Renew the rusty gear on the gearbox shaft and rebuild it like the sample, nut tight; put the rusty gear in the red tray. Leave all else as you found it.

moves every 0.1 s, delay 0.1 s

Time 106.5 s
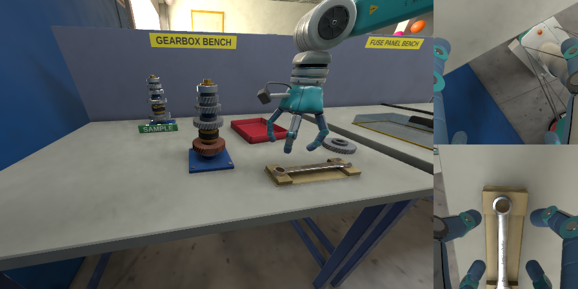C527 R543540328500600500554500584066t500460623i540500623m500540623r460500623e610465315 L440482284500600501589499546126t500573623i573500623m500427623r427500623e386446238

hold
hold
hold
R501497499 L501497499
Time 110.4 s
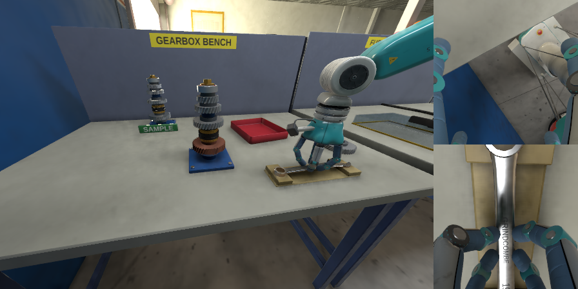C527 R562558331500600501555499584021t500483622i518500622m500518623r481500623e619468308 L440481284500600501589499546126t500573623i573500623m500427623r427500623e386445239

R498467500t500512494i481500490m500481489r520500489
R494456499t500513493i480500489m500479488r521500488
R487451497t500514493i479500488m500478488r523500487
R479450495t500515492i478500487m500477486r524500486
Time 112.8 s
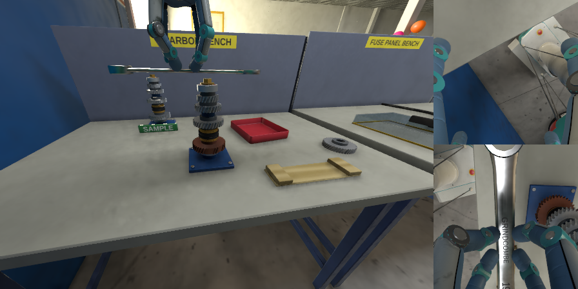C527 R486500315500600500554500584021t500483622i517500622m500518623r481500623e557451327 L440481284500600501589499546126t500573623i573500623m500427623r427500623e386445238

R502499499501493501500
R503500498502484501500
R504502497501473500500
R506503496500463500500
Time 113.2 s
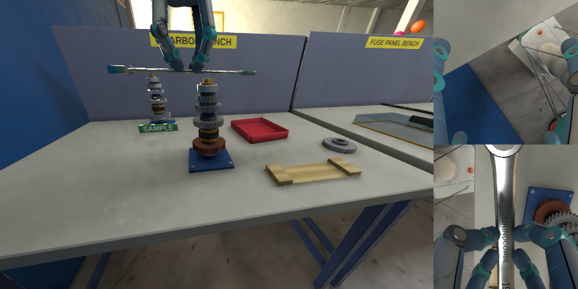C527 R487500315499600501544499590021t500483622i517500622m500518623r481500623e557451327 L440481284500600501589499546126t500573623i573500623m500427623r427500623e386445238

R507504496500457500500
R507503496501455500500e506506502
R507503495501455500500e504504501
R506503496500458500500
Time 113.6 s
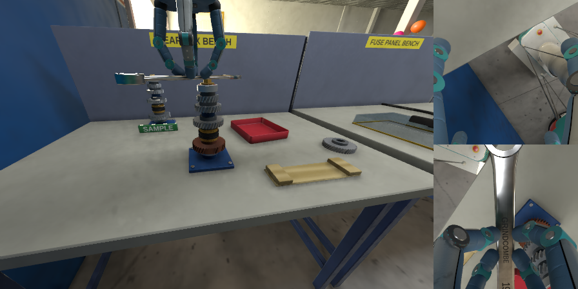C528 R489503314499600501486499599021t500483622i517500622m500518623r481500623e559455328 L440481284500600501589499546126t500573623i573500623m500427623r427500623e386445238

R505503498500467500500
R503501501500477500500
R501499504500487500500
R500498506
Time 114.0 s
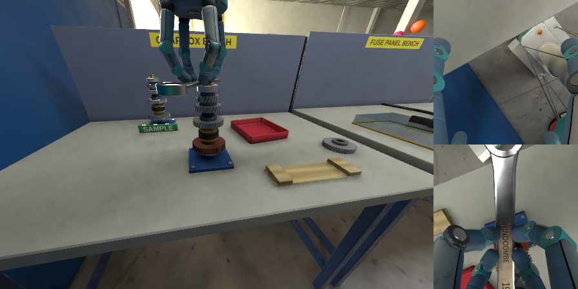C528 R491504313499600501441499580021t500483622i517500622m500518623r481500623e561457329 L440481284500600501589499546126t500573623i573500623m500427623r427500623e386445238

R499498508501499500500
R499499509
R499499509
R499498511
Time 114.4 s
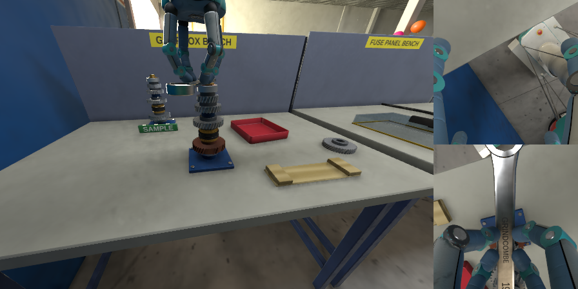C527 R491505317499600501437499578021t500484622i518500623m500518623r481500623e561458329 L440481284500600501589499546126t500573623i573500623m500427623r427500623e386445239

R498499514
R498500511500500500500
R500498504
hold
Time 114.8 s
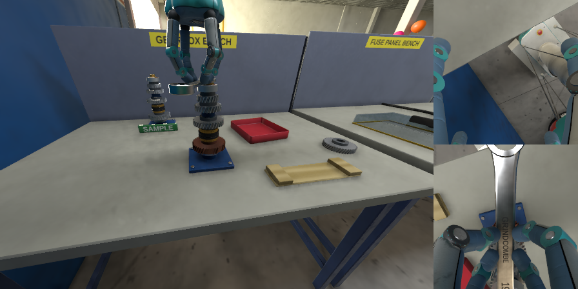C528 R490505321499600501438499578021t500484622i518500623m500518623r481500623e562459329 L440481284500600500589499546126t500573623i573500623m500427623r427500623e386445238

hold
hold
R505498499500497500500
R509498499500494500500
